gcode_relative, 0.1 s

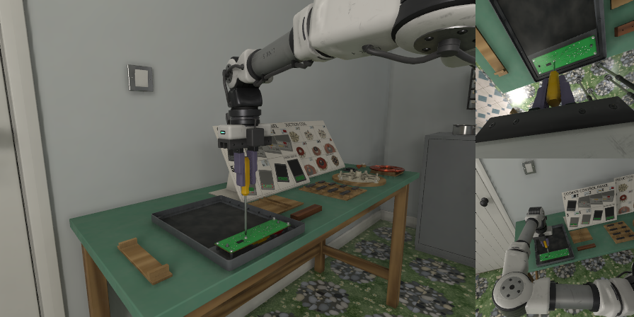R 721 62 161, -1 -1 -100, -55 -83 1, 19. Base. Camera 529 595 299, 36 -92 -16, -93 -37 -2

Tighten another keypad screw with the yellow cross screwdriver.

G91 G1 X-0.9 Y-1.1 Z-0.9 A0.0 B0.0 C12.9 S9.3
